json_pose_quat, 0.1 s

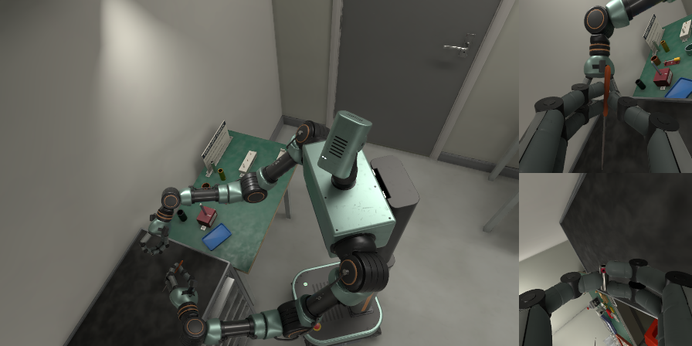R 754 -104 310, 56 57 -60, -61 -21 -76, 2, tips 0 -11 130, 12 8 131, -12 9 131. L 617 37 428, 22 -95 -22, -71 0 -71, 0, tips 0 10 146, 12 -8 147, -12 -8 146. Base. Camera 292 513 1533, -1 -58 -81, -98 18 -12
{"right": {"position": [0.754, -0.104, 0.310], "rotation": [0.433, -0.770, 0.456, -0.107], "gripper": 0.002, "thumb": [0.000, -0.011, 0.130], "index": [0.012, 0.008, 0.131], "middle": [-0.012, 0.009, 0.131]}, "left": {"position": [0.617, 0.037, 0.428], "rotation": [0.165, 0.369, -0.688, 0.603], "gripper": 0.000, "thumb": [0.000, 0.010, 0.146], "index": [0.012, -0.008, 0.147], "middle": [-0.012, -0.008, 0.146]}, "base": [0.000, 0.000, 0.000]}

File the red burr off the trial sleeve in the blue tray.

{"right": {"position": [0.747, -0.050, 0.312], "rotation": [0.474, -0.741, 0.472, -0.057], "gripper": 0.000, "thumb": [0.000, -0.004, 0.126], "index": [0.012, 0.002, 0.128], "middle": [-0.012, 0.004, 0.129]}, "left": {"thumb": [0.000, -0.005, 0.138], "index": [0.012, 0.003, 0.142], "middle": [-0.012, 0.005, 0.141]}}
